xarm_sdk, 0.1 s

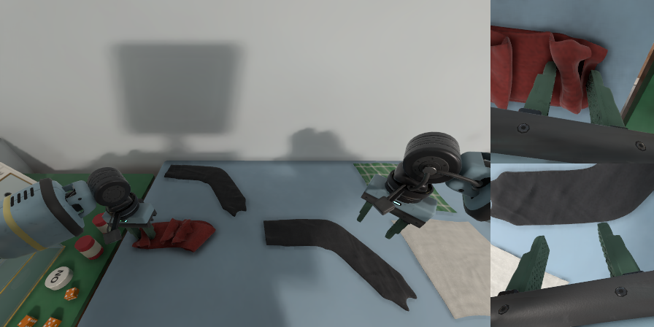R 443 -318 932, 0 0 -100, 70 72 0, 54. L 482 302 816, -1 -5 -100, 5 100 -5, 33. Base. Head 0 40. Camera 192 0 1337, 77 0 -64, 0 -100 0
right.set_servo_cartesian([443.3, -318.2, 931.6, 179.9, -0.3, 135.8])
right.set_gripper_position(415)
left.set_servo_cartesian([481.6, 301.9, 815.7, -177.1, -0.5, 177.0])
left.set_gripper_position(256)
base.move(0.0, 0.0, 0.0)
head.move(0.0, 40.0)

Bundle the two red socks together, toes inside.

right.set_servo_cartesian([443.9, -318.0, 931.5, 179.9, -0.3, 135.8])
left.set_servo_cartesian([480.5, 297.9, 812.7, -176.8, -0.4, 177.0])
left.set_gripper_position(228)
base.move(0.0, 0.1, 0.0)
